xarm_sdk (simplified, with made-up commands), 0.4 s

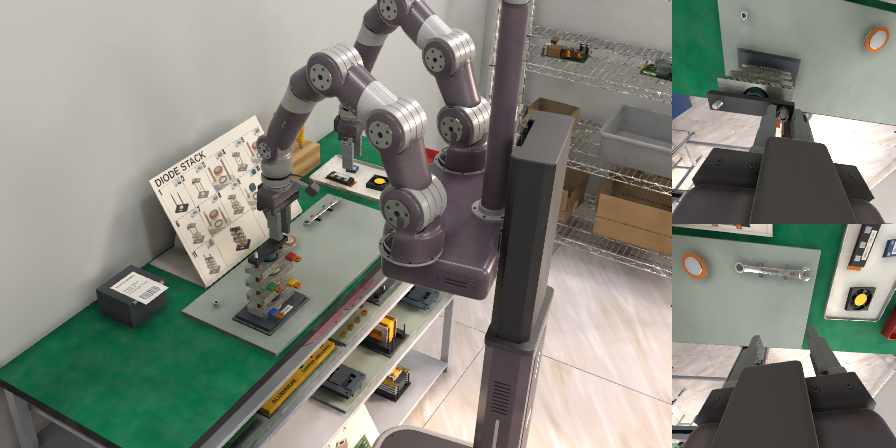R 387 -309 202, 1 -1 -100, 9 -100 1, 63. L 405 92 214, -1 0 -100, -19 -98 0, 23. Base. Camera -354 1568 1324, 32 -77 -55, -92 -39 0
right.set_servo_cartesian([387.0, -308.8, 202.3, 179.7, -0.3, 5.1])
right.set_gripper_position(567)
left.set_servo_cartesian([405.1, 92.4, 213.5, 179.8, 0.3, -11.2])
left.set_gripper_position(207)
base.move(0.0, 0.0, 0.0)

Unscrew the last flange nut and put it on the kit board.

right.set_servo_cartesian([387.1, -308.9, 202.2, 179.6, -0.3, 5.1])
left.set_servo_cartesian([405.5, 92.4, 213.2, 179.7, 0.4, -63.0])
